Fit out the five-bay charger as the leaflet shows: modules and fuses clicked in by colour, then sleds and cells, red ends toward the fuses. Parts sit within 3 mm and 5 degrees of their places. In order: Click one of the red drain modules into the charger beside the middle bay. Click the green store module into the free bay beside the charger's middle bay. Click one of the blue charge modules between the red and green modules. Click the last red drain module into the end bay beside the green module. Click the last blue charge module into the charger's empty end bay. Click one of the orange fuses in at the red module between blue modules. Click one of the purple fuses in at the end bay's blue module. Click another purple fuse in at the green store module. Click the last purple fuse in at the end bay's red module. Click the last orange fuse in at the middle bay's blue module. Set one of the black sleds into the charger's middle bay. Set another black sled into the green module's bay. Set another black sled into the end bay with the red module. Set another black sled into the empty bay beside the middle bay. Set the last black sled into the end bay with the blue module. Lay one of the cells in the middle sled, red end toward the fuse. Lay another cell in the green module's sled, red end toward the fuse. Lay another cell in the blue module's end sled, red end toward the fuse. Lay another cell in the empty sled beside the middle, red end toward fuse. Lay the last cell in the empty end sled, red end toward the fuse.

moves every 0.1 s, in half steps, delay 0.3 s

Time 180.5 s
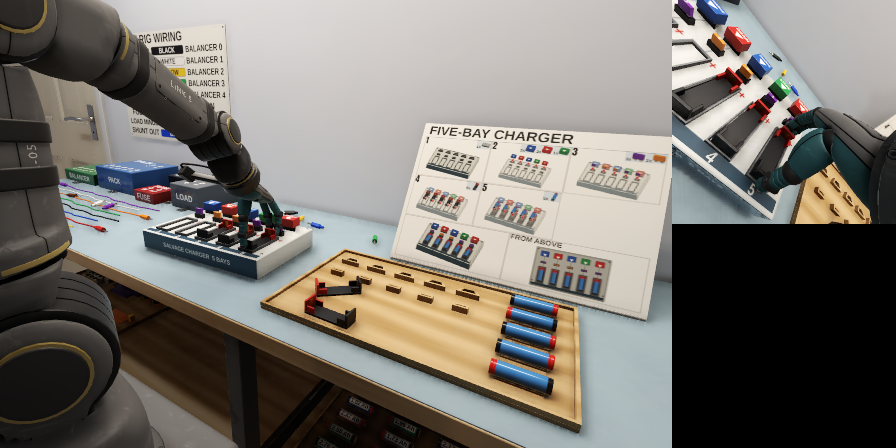C519 R465561414501600497547502588073t512497605i518582606m503582605e437484320

R502484499t501496499
R501470502t501496499
R504458500500498500500
R517450494500488500500i500501500
R534448483500478500500
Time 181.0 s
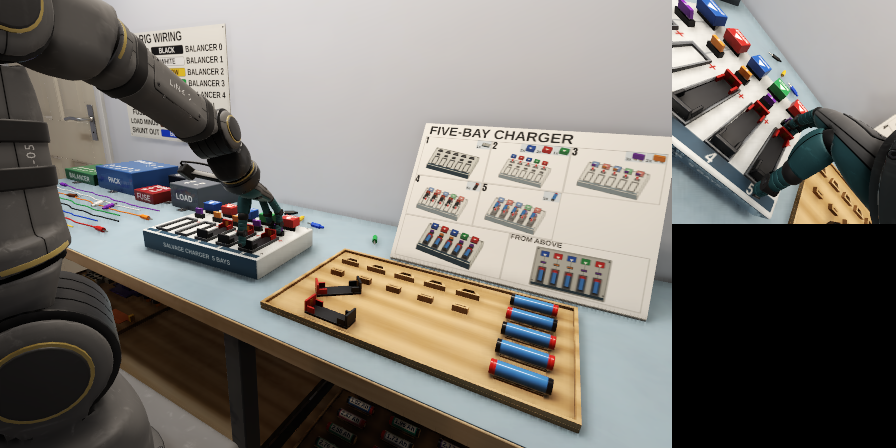C519 R465559413501600497547502588081t512492604i518587605m503588605e436484319

R551458473501464502500
R562470463503454501500
R568484456503448501500
R569492453502446499500
R567496450502444499500
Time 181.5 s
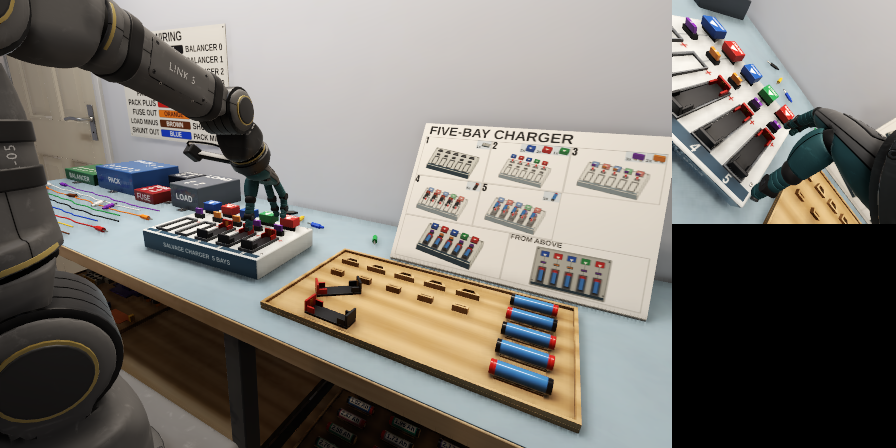C519 R471551410501600497533502594081t513491603i518588604m503588605e435484316

R565498446502444499500
R562500441502444499500
R559500438502444499500
R555500435501444502500
R552502433501442502500
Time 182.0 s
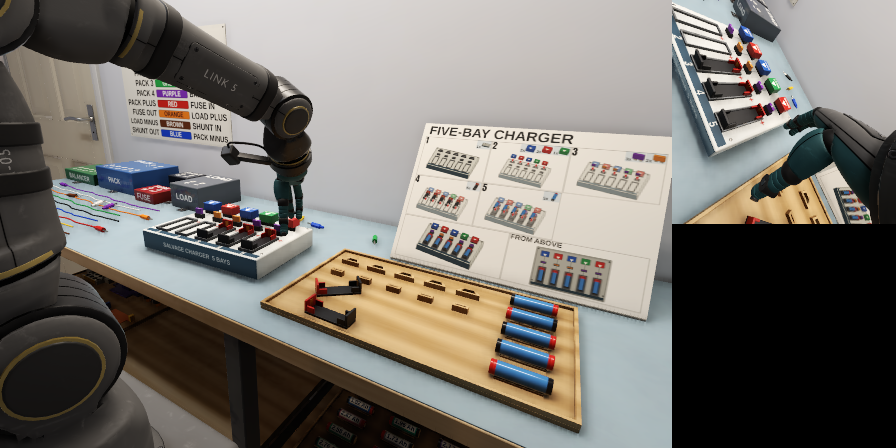C519 R483550400501600498498502600081t513491603i518588605m503588605e439484316

R546504429501442502500
R542508426500444500500
R538512426500444500500
R533518426500444500500
R529524426501444502500
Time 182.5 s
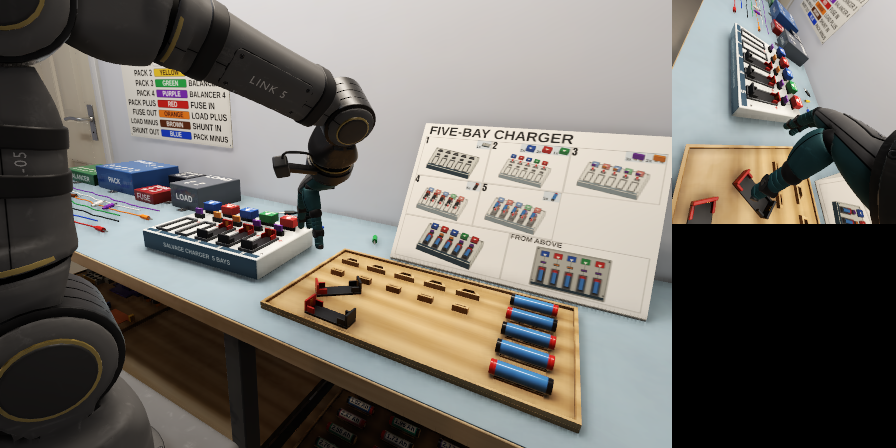C519 R493550387501600500462501592081t513491603i518588605m503588605e445484319

R525532428501444502500
R520544435499444503500
R515554444498446501500
R509558458498454501500
R505556473500466500500
